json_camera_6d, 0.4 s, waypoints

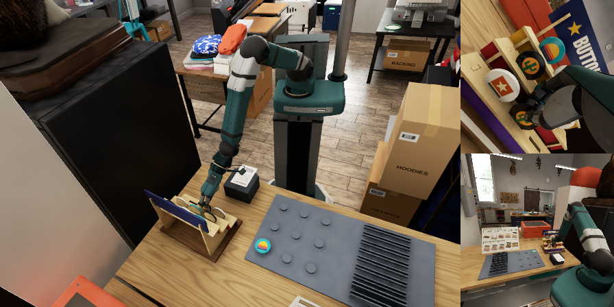R -94 195 1079, -24 76 61, -46 46 -76, 3, tips 15 37 124, 24 56 125, 6 55 126. Base. Camera 1845, -13 -72 -68
{"arm": {"position": [-0.094, 0.195, 1.079], "rotation": [0.855, 0.462, -0.237, -0.460, 0.463, -0.758], "gripper": 0.003, "thumb": [0.015, 0.037, 0.124], "index": [0.024, 0.056, 0.125], "middle": [0.006, 0.055, 0.126]}, "base": [0.000, 0.000, 0.000]}

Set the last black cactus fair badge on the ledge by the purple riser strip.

{"arm": {"position": [-0.094, 0.196, 1.079], "rotation": [0.853, 0.465, -0.237, -0.462, 0.462, -0.757], "gripper": 0.008, "thumb": [0.015, 0.033, 0.125], "index": [0.025, 0.059, 0.126], "middle": [0.006, 0.058, 0.126]}, "base": [0.000, 0.000, 0.000]}
